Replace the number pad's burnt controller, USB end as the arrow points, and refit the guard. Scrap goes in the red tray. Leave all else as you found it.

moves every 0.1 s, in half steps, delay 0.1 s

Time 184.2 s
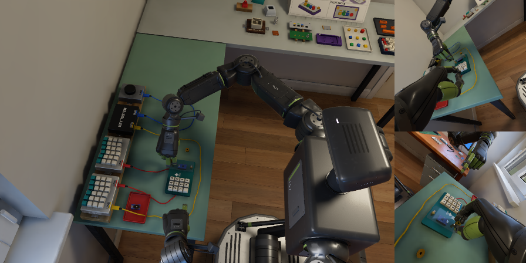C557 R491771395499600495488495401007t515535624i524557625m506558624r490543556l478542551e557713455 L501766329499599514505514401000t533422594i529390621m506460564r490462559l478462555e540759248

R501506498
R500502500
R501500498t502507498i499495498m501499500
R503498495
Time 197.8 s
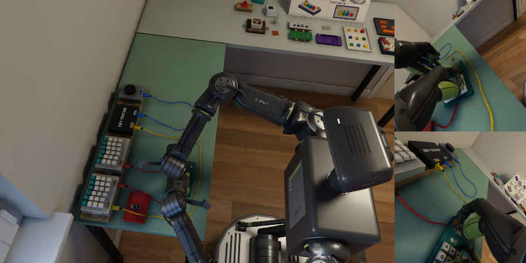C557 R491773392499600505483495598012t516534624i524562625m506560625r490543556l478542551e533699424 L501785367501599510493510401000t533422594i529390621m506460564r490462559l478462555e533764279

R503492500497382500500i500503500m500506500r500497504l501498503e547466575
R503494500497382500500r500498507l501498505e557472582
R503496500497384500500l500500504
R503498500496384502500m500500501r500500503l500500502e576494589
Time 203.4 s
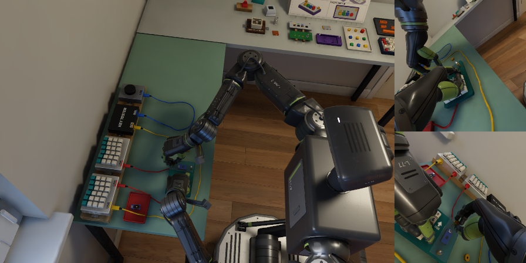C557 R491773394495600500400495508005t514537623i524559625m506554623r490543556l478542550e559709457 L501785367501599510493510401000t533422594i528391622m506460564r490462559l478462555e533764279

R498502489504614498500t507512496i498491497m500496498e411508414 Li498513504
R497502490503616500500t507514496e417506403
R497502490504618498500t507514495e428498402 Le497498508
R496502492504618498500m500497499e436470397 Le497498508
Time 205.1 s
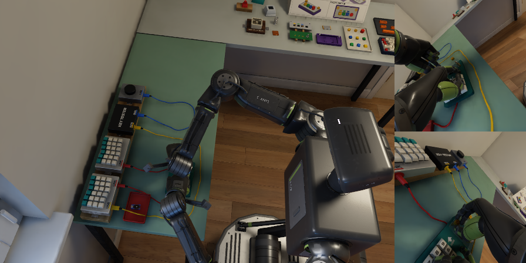C557 R491773392499600504473496596011t515534623i524564625m506556623r490543556l478542550e534700424 L501785367501599510493510401000t533422594i529389621m506460564r490462559l478462555e533764279

R498490499499380502500m501503501e557472582 Li498515505
R502494497499380502500m501501500e568484588 Li498516505
R504496498499380502500i500499500m500502500
R506498499498382503500t500499500m500502500r500498502l500499502e579498581 Li498515504
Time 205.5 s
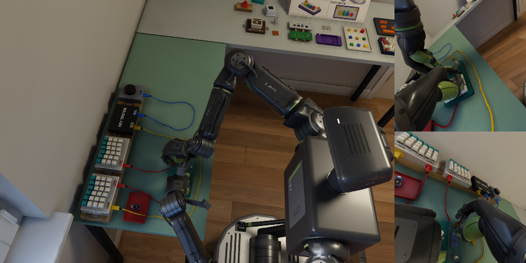C557 R490772392496600502408495540016t515532623i524565626m506560624r490543556l478542550e545694441 L501785367501599510493510401000t533422594i529390621m506460564r490462559l478462555e533764279

R504496501498394503500t500498501m500503501r500498503l500498504
R502496501496414502500m500503501r500497504l500499503
R500498500497426500500t500498501r500499506l501499505e523474509
R500498500499434502500m500502501e503446482
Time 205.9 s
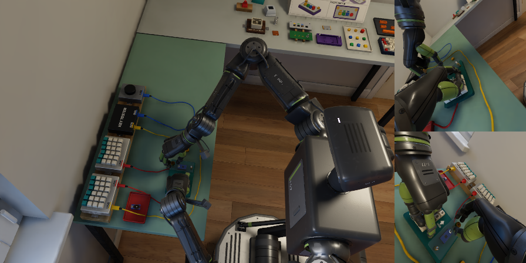C557 R491772392496600498405495468019t514530624i524564626m506563624r490540560l478540554e559693454 L501785367501599510493510401000t533422594i529391621m506460564r490462559l478462555e533764279

R496496502498450503500t501499500r500499503l500500503e495456479
R493494503499464504500r500500502l500500502
R496498499500468503500r500500502 Li498515505
R498498499499468502500e512562531
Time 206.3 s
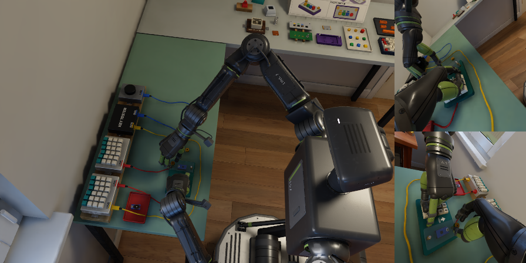C557 R490772392495600497423495437020t515529624i524564626m506564625r490540564l478540558e559685451 L501785367501599510493510401000t533422594i529390621m506460564r490462559l478462555e533764279

R503500500500468500500r500500502l501500501e514572532
R502498501500468500500r500500501
R500498500500464500500e501562513 Li498514504
R500500497502446501500l500499501e492576504 Li498513504
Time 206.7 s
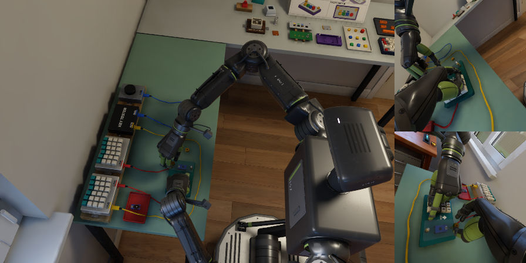C557 R490772392497600496440495420020t515529624i524564626m506564625r490540566l479540559e561698457 L501785367501599510493510401000t533422594i529391622m506460564r490462559l478462555e533764279

R500500500500426503500
R500500500499412502500 Li498512503
R497496498499400502500
R498500496499388502500
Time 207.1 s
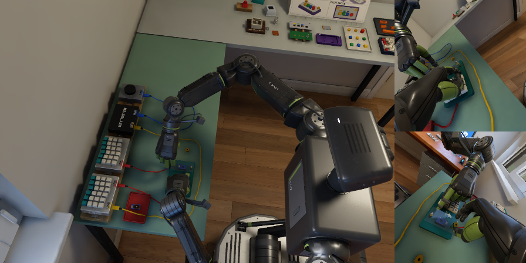C557 R490772393500600495493495400020t515529624i524564626m506564625r490540566l479539560e556712454 L501785367501599510493510401000t533422594i529390622m506460564r490462559l478462555e533764279

R500500497499382502500e412516403
R500500497500380503500e420498391
R501502498503382502500 Li497513504
R500504500503382502500e440494388
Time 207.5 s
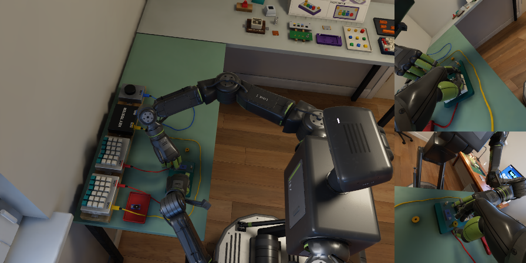C557 R490772392503600495572494431020t515529624i524564626m506564625r490540566l479539560e539716435 L501785367501599510493510401000t533422594i529390621m506460564r490462559l478462555e533764279

R500508500502380501500
R500502500502394501500t500505500i500494500m500495500e473484424
R500498503503440502500
Rm500495500 Li498515504
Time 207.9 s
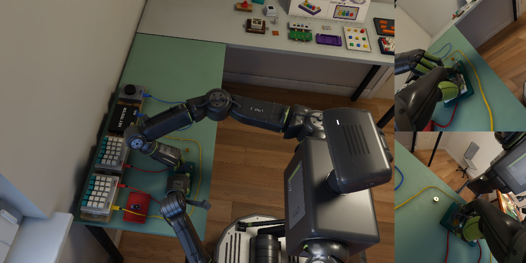C557 R490773391506600498600494502016t515531624i524562626m506562625r490540566l479539560e529714416 L501785367501599510493510401000t533422594i528389621m506460564r490462559l478462555e533764279

R499500504t500501500i499497499m500500499
Rt500505498i499495498m500499499r500500498l500501498
Rt501509497i499494497m500497498r500500497l501500497
R500498500500514500500t500504498i499495498m500499499l501500497
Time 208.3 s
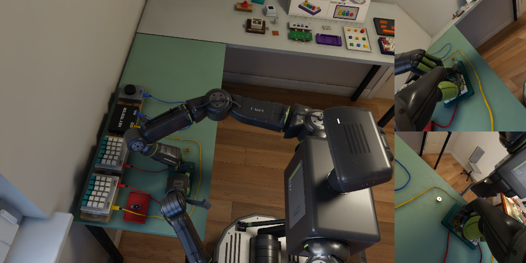C557 R490773392505600500600495504010t515535624i524561626m506560624r490540565l479539559e529713415 L501785367501599510493510401000t533422594i528390621m506460564r490462559l478462555e533764279

R500498500501558498500t500504499i499494499m500498500r500500497l501501497
R502498501501598498500r500500497l501500497e520510558
R502498501500614500500i499493498l500500498
R502496501500618500500t502505499m500499500r500500497l500500498e554498607 Li498515504
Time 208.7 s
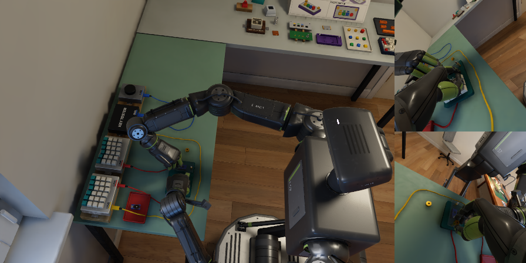C557 R490774392504600498589495455008t514536623i524560626m506557624r490540561l479540555e531715421 L501785367501599510493510401000t533422594i529390621m506460564r490462559l478462555e533764279

R503496502501618498500t503507498i498493498m500498499l500500498
R504496501501618498500t504509497r500501497l500501498e576492606
R506498499500618500500t504511497i498493498m500498499l500501498
R507498497498612499500t505513496i499492497m500498499e581478580 Le498498503
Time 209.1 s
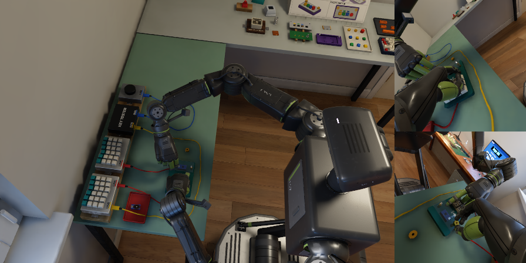C557 R490774393501600496522496402007t513536623i523559626m506555623r490540558l479540553e545714444 L501785367501599510493510401000t533422594i529390621m506460564r490462559l478462555e533764279

R505498496497596500500t505515495i499492497m500497499r499501499l500501499
R505498493500582500500t506514495l500501499
R506500492500572500500t507510497i498494498m500501500e530456519
R506500492500558500500t507503499i499498499m500504501r500502500e515448506
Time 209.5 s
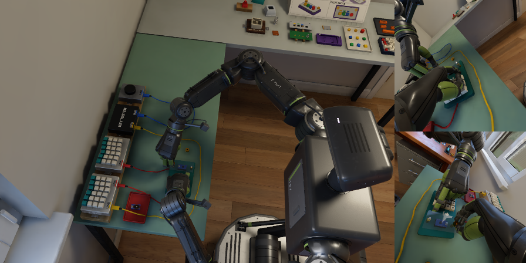C557 R490773393497600496448495415000t513540622i523554624m506553622r490541557l478542551e561705458 L501785368501599510493510401000t533422594i529391621m506460564r490462559l478462555e533764279

R506504492500548500500t503502500i500500501m500502501r500501501l500500501e503446495
R505504493501542498500t503504499i500499500
R507506493501540498500t503506499m500499500e497468490 Li498513504
R507506493501540498500t503496502i501505501m500503502r500498508l501498508e502500501
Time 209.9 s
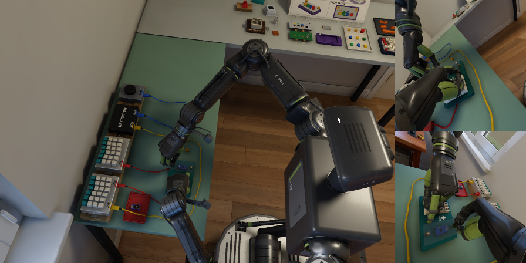C557 R490773393496600496425494434000t512539622i523553624m506555623r490542558l478542552e561697457 L501785367501599510493510401000t533422594i529391621m506460564r490462559l478462555e533764279

R507508493502548497500t504495502r500498508e503534510
R503508495502560497500t505493503m500503502l501498506e497558508
R502508497504568498500t506493503e490566503
R503510500504576498500t506492503e472550485
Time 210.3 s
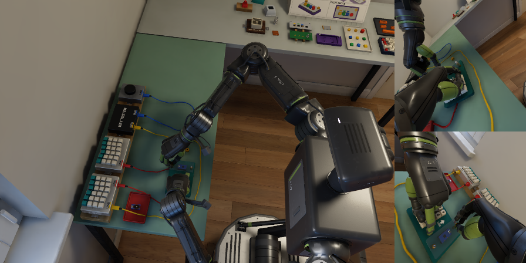C557 R490772392495600498405495469004t512540623i524558625m506559626r490540566l479539560e562702458 L501785367501599510493510401000t533422594i529390621m506460564r490462559l478462555e533764279

R504510498504592498500t506491503m500500499 Li498514505
R502510497504606498500t506489503m500499499
R501512496504604498500t506488503e420520426
R500506497506562499500t500498500e450508450
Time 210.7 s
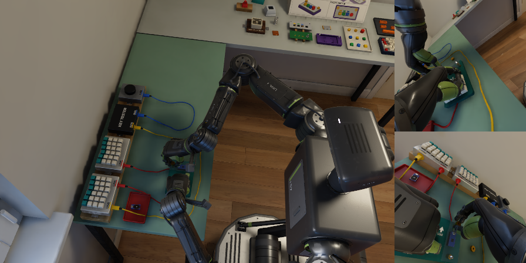C557 R490773392495600501412495547014t519531626i524559625m506561626r490540566l479539560e548710447 L501785367501599510493510401000t533422594i529390622m506460564r490462559l478462555e533763279

Rt497503499m500497500
R504500501503502500500t496505499m500496499
R504500501m500495499
Rt499502499
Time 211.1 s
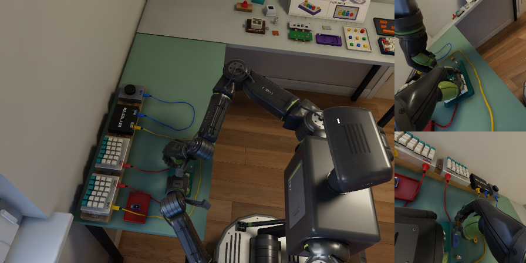C557 R490773392495600502416495555012t516534625i524559625m507562626r490540566l479539560e546710445 L501785367501599510493510401000t533422594i529390622m506460564r490462559l478462555e533764279

R500498500500500500500m499494498 L500498500500500500500i498514503
Rm499493498
Li499510502
Rt500502500m500495498 Li499505501
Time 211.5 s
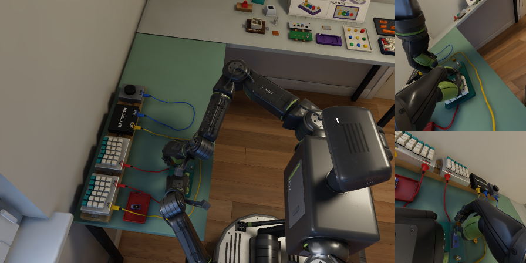C557 R490773392495600501417495555011t515533625i524559625m506559626r490540566l479539560e546710445 L501784368502599513493513401000t533422594i528398624m506460564r490462559l478462555e534764279

Rt499503500m500495497 L502504494i499504501
Rt499498500i500505500m500500497 L502502494i499503500
Rt499495499i500506500m499503497 L502482484489500502500i499505501
R502498497500498500500t499494499m499503498 L500460476483498503500i499504501
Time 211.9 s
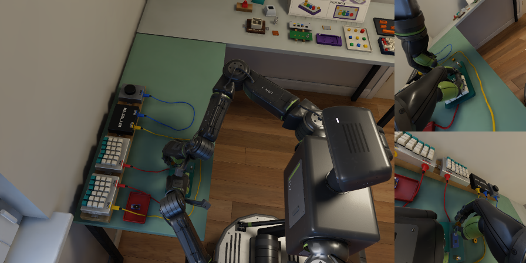C557 R490773392495600502417495555015t515532625i524562625m506560624r490540566l479539560e546710445 L501783367501600509493509401000t533422594i527399624m506460564r490462559l478462555e532763279

R504496498503482500500t500496500m500504500 L500464483488498503500i500497499
R504494498503462500500t500499500m500503502 L501486491494500501500i500498500
R504494498500434500500e546490545 L503510495i501492498
R503496500499410502500m500501501 L502526497i501493498
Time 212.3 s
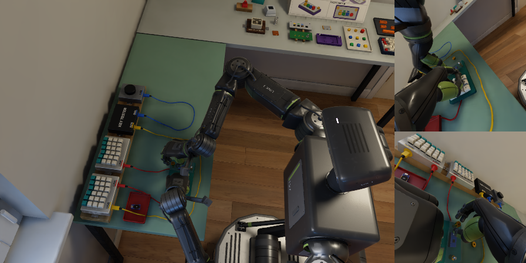C557 R490773392496600502407495537021t515528624i524564625m506564625r490540566l479539560e549710448 L501779364500600503493503400000t533422594i528396623m506460564r490462559l478462555e530760278

R503496502498406503500 L501528498i501496499
R502496501496412502500e550476536 L500522497i501498499
R500496500497420500500 L501518496
R498494499499432502500 L502520494
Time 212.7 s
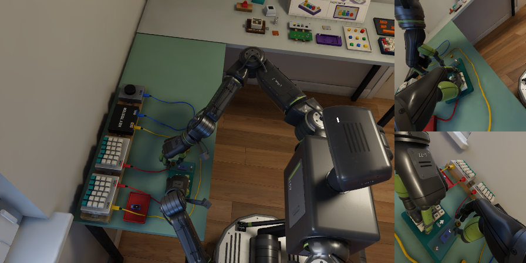C557 R491773393496600499405496470021t515529624i524564625m506564625r490540566l479539560e561707458 L501784364500600504493504400000t533422594i529390621m506460564r490462559l478462555e532762278

R497496500498444503500 L501524496
R496496502498448503500 L502526497
R498498503499446502500 L504528498
R498500503500442500500e491542499 Li499503502
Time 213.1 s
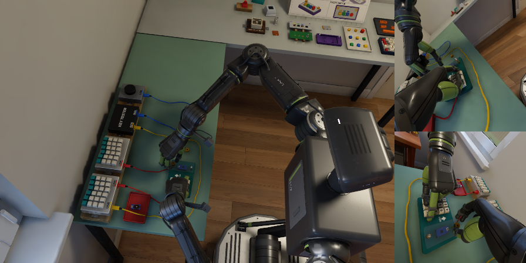C557 R490773392496600497426495433021t515529624i524564625m506564625r490540566l479539560e563704459 L500785363500600508493507401000t533422594i530385619m506460564r490462559l478462555e533763277

R499500502500440500500e489560495 Li498506503e501502506
R499500502499436502500e480562486 Li498508504
R500500500499420502500 Li497507503
R499496502499404502500 Li497508503
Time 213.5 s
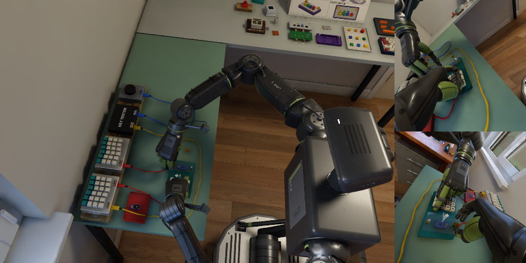C557 R490773392499600496473496404021t515529624i524564625m506565625r490540566l479539560e558717456 L500786363500600509493509401000t533422594i530385619m506460564r490462559l478462555e533764276

R500500500497396500500 Li497509504
R500500500500394500500
R498500499500392500500e418498405
R500500500502392501500 Li497511504
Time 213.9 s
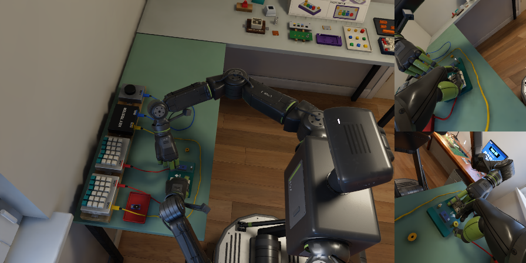C557 R490773392503600495549494413021t515529624i524564625m506565625r490540566l479539560e542720439 L500786364501600509493509401000t533422594i530386620m506460564r490462559l478462555e533764276

R499502502500392503500e436486397
R500506503502392501500 Li497512504
R499504502502392501500e459484407 Li497513505
R500506503502398501500e470466425
